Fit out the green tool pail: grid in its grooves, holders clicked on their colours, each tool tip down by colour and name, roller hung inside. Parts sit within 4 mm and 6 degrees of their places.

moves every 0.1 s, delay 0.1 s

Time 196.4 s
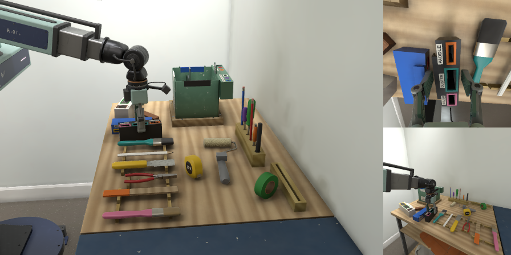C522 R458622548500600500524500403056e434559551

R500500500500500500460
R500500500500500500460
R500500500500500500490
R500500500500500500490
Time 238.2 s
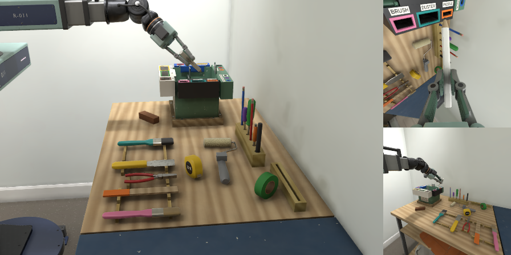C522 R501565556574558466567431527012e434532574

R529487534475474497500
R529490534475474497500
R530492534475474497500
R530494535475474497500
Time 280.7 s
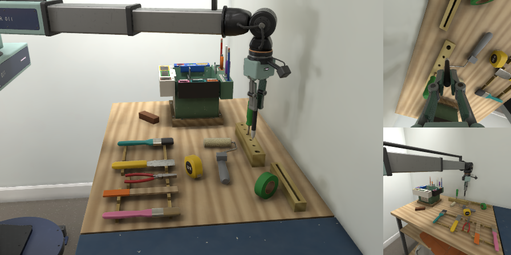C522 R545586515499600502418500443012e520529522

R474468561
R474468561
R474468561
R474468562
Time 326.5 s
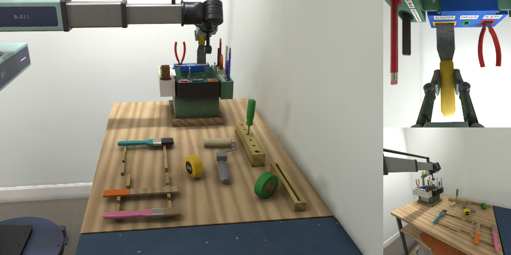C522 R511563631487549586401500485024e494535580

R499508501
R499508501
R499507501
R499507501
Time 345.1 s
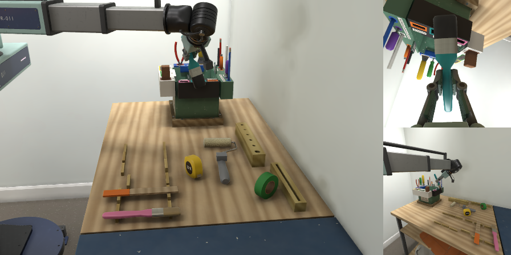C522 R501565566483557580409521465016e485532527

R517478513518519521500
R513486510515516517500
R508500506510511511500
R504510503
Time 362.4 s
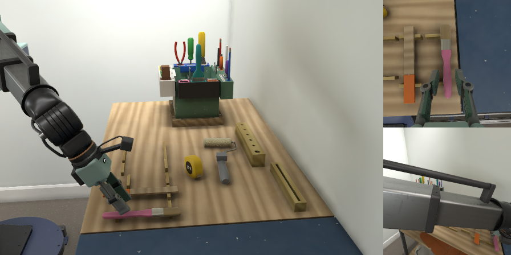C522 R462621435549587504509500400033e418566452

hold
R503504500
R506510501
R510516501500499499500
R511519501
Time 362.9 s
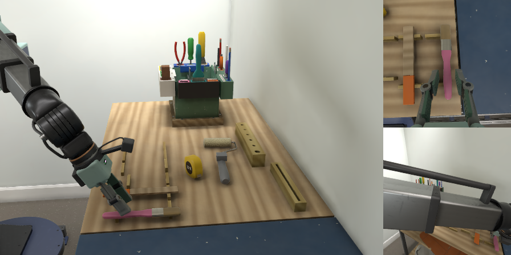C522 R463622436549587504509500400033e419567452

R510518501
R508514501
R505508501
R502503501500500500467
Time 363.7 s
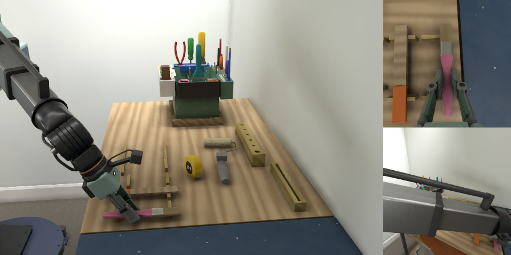C522 R467629436550586505510500400015e422574452

R500493500
R500484501
R501475507498498501500
R503469517496496503500
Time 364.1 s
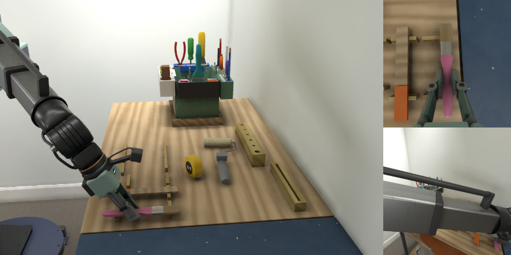C522 R467626436550586505510500400015e423570452

R506467533491492507500
R509467547487489510500
R511467557485486512500
R512466561484485513500
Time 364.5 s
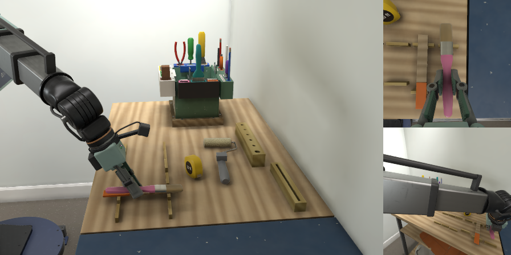C522 R469614449542591499521490403015e429557469

R512465562484485513500
R512465562484485513500
R512465562484484512500
R513465562483484513500
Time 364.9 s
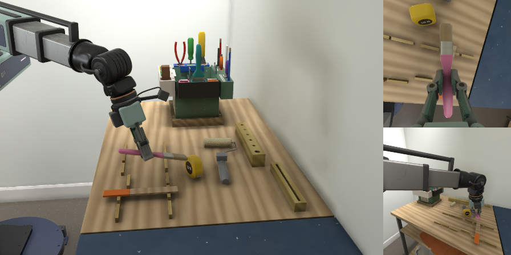C522 R474602471528595487541476412015e438544495

R513465562483484513500
R513465562483485513500
R512465562484485513500
R512465562484485513500
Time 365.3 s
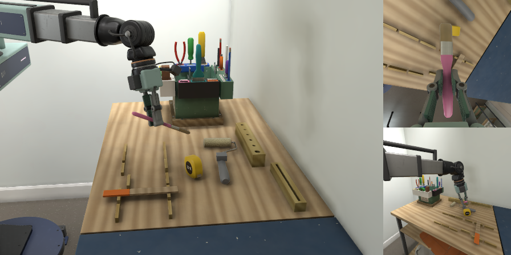C522 R478589493516594471562467428015e446534522

R513465562484485513500
R513465562484484513500
R513465562483484513500
R513466562483484513500
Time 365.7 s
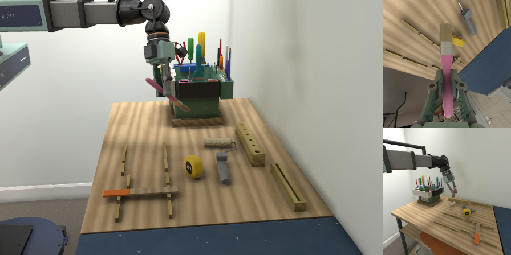C522 R483576515509589454579466449015e454526548

R513468563482484514500
R514470564481483515500
R514473566480482516500
R514476567479481517500
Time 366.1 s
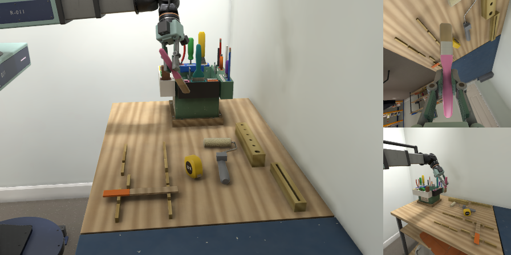C522 R488565538505577437593473474015e460523576

R514480566478480517500
R514484563479480517500
R512490555481482515500
R510496545485486512500
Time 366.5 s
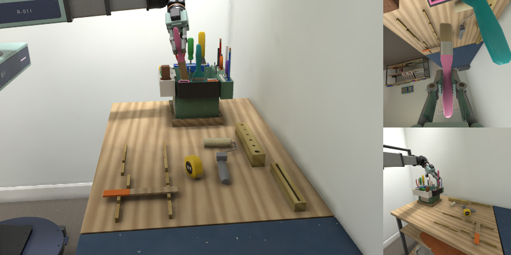C522 R493558562508559420599490503015e464526604

R506505528490491507500
R503511513
R501511503
hold
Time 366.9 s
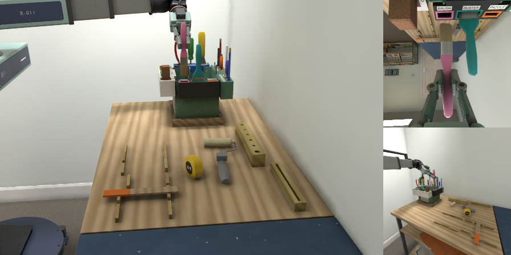C522 R495559571512550414599500514015e464532612

hold
hold
R500503499500498501500
R499506498500496501500
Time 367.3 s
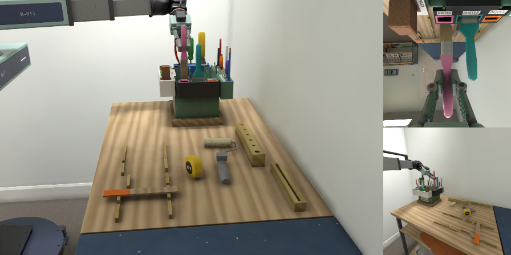C522 R495560571513551415599500514015e464532612

R499509498500496501500
R499512499
R500517500
R501521500
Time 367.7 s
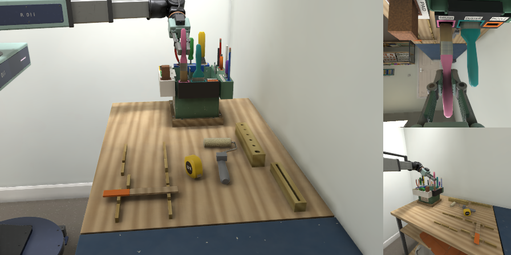C522 R494565571515551415598501518015e462536611

R500524500
R500525500
R500523500
R500518500
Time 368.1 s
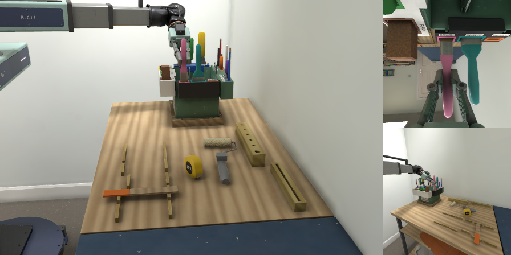C522 R495573571515550415598501518015e462543611

R500511500
hold
hold
R500500500501500500500
hold
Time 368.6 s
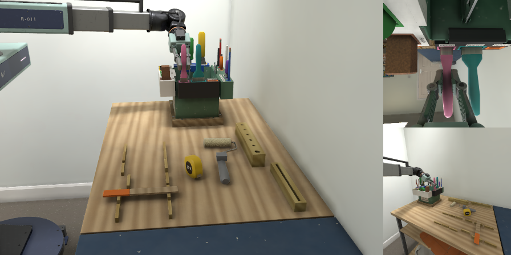C522 R495576571515551415598501518015e462545611

hold
R500500500500500500512
hold
hold
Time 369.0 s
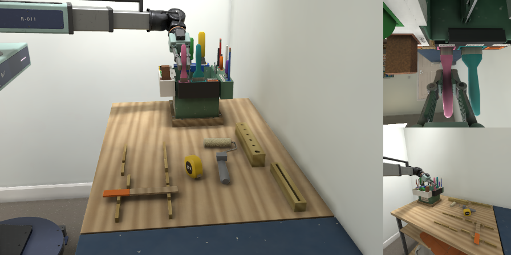C522 R495576571515551415598501518017e462545611

hold
R500499501
R499496507
R496492514
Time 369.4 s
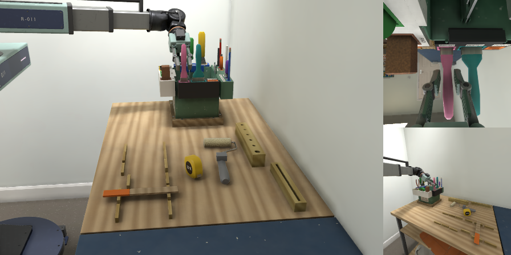C522 R495576571515551415598501518027e462545611

R490487520502498501500
R481484521504495503500
R464484512509488508500
R452489497514483511500
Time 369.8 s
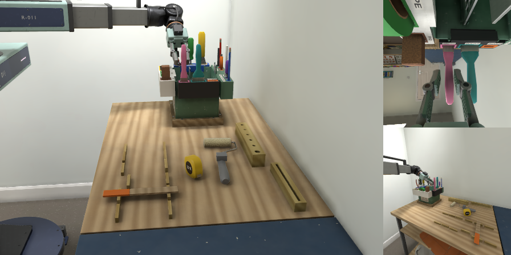C522 R492572577517553417598501521027e459541615

R456500474519483513500
R472512455521486512500
R496523442520491510500
R511528437518495508500
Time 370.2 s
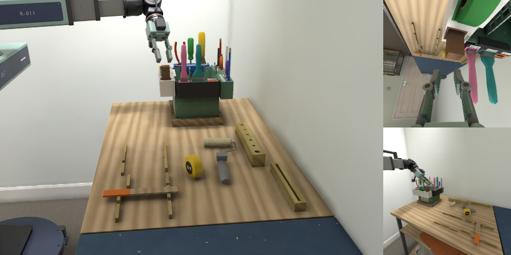C522 R477572568522574436590509542027e440531594

R520530435516498507500
R522531435516499506521
R522530435516499506500
R522530435516499505500
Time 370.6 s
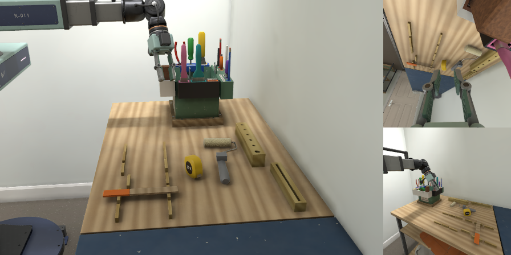C522 R483583545517587454588507546030e450534566

R522530435516499506500
R522531434516499506500
R522530434515499506500
R522530435515499506500
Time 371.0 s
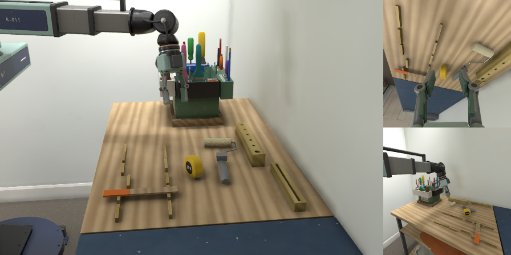C522 R491594521510596473587504549048e462540537

R522529436515499506500
R521528438515499506500
R519526444514500505500
R515523453511500504500
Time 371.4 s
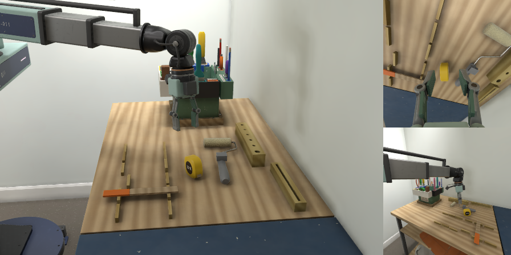C522 R498603501504599489586502550048e472545515

R510520469507500502500
R505517483504499501500
R502512494
hold
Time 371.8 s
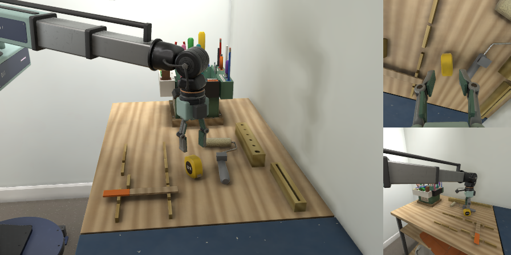C522 R502612488500600500586499551048e479553497

hold
hold
R500505501
R500511501
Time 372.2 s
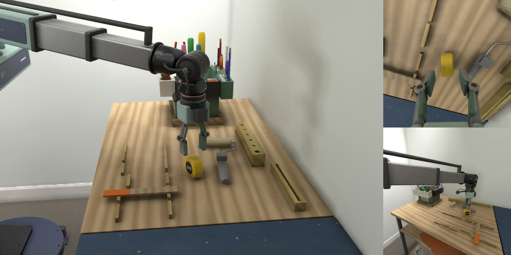C522 R502613487501600500586499551048e479553497

R500519501499501501500
R500522500
R500522501
R500517501
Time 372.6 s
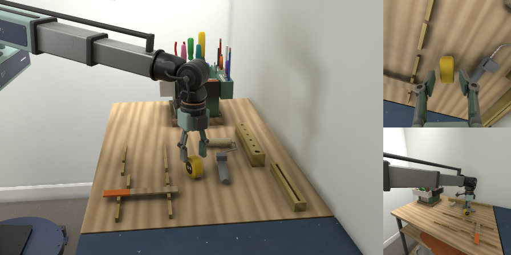C522 R502620488500600500586501550048e480559498

R500509500
R500504500500500500460
R500501500500500500460
R500500500500500500460
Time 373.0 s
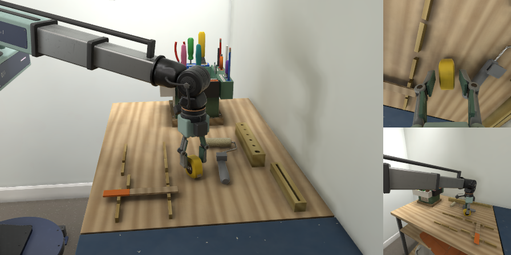C522 R502622488500600500586501550047e480561498

R500500500500500500460
R500500500500500500469
hold
R500499500
R500492500
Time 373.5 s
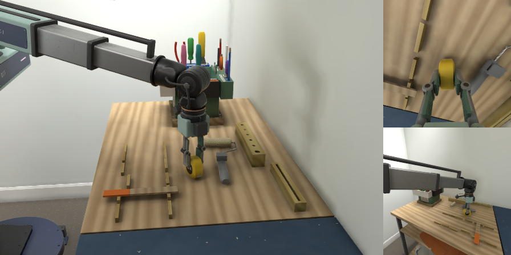C522 R502622488500600500586501550027e480561498

R499483502
R495475514501502500500
R491469529502503501500
R486464545503504502500
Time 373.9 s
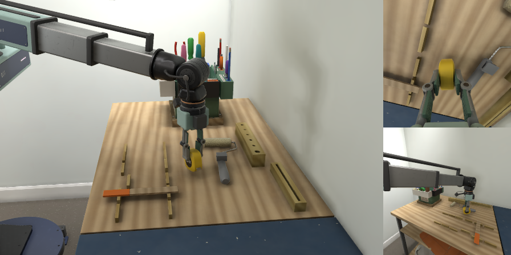C522 R501615492499600501587500549027e478555501

R483460554503505502500
R481458559504506502500
R480458561504506503500
R480457562504506503500
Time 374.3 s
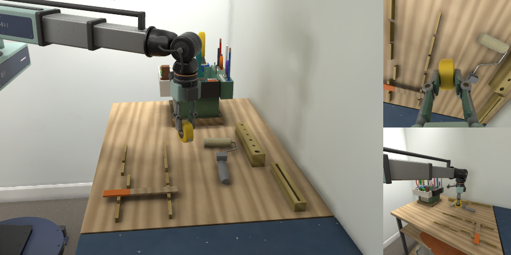C522 R495600512497600505590501543027e473542517

R480457562504506503500
R480457562504506503500
R480457562505506503500
R480457562505506502500
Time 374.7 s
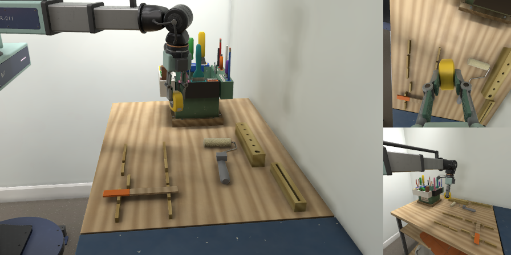C522 R488587532494599509593502537027e468532530

R480457561504506502500
R480457562504506503500
R481457562504506503500
R481458562505506503500
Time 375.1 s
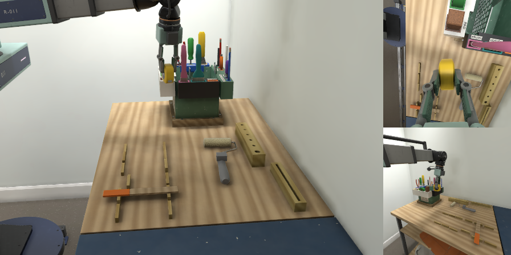C522 R481569557492599514596503529027e460516551

R480458561505506503500
R480457561505506503500
R480457562504506503500
R481460563504506502500
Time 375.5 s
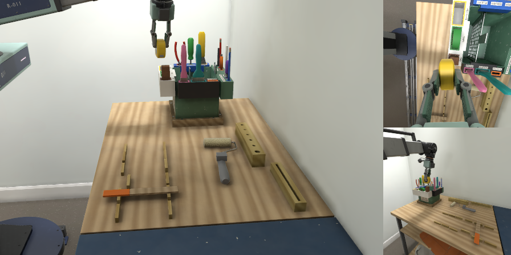C522 R474556576491598519597505522027e456507563

R483468564504506502500
R490491563503506500500
R498518560501506499500
R507544548499505497500
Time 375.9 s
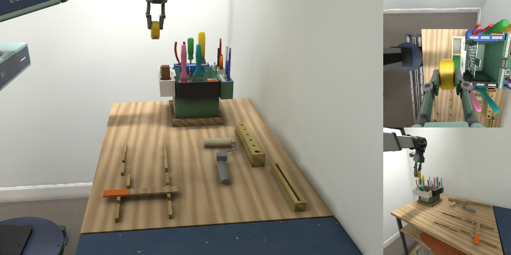C522 R469549602492597523599505514027e450500584

R513558536498504496500
R514559523
R512553516499501497500
R507540509499501498500
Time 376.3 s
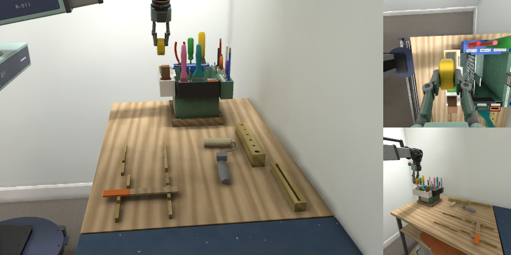C522 R473566612495597522599502511027e451513593

R503528504
R501515501
hold
hold
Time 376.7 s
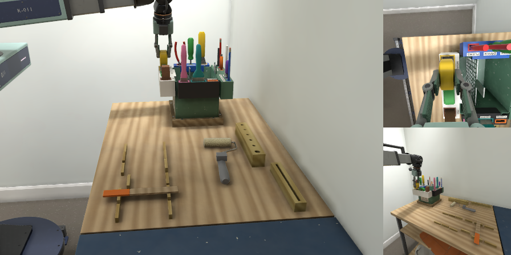C522 R474576613497598521599501510027e452523596

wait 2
R500501499500499499500
R501502499501499499500
R501504499
R500506500
